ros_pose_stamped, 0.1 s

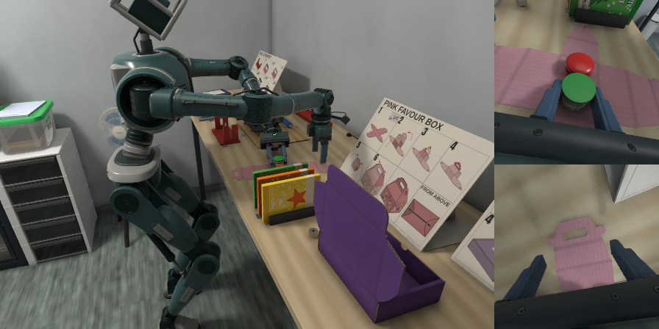R 597 -108 54, 0 -1 -100, 0 -100 1, 91. L 453 -78 24, 1 -86 -50, -100 0 -1, 40. Base. Camera 249 -1180 588, 7 89 -46, 99 -10 -4
right_pose: {position: {x: 0.5969, y: -0.1081, z: 0.0545}, orientation: {x: 1.000, y: 0.002, z: 0.002, w: 0.005}}
right_gripper: {position: 0.0909}
left_pose: {position: {x: 0.4529, y: -0.0777, z: 0.0236}, orientation: {x: 0.612, y: -0.615, z: 0.356, w: 0.348}}
left_gripper: {position: 0.0403}
base: {forward: 0.0000, left: 0.0000, turn_left: 0.000}

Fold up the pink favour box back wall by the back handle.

right_pose: {position: {x: 0.5973, y: -0.1083, z: 0.0547}, orientation: {x: 1.000, y: 0.002, z: 0.002, w: 0.005}}
right_gripper: {position: 0.0879}
left_pose: {position: {x: 0.4531, y: -0.0775, z: 0.0209}, orientation: {x: 0.613, y: -0.616, z: 0.355, w: 0.345}}
left_gripper: {position: 0.0324}
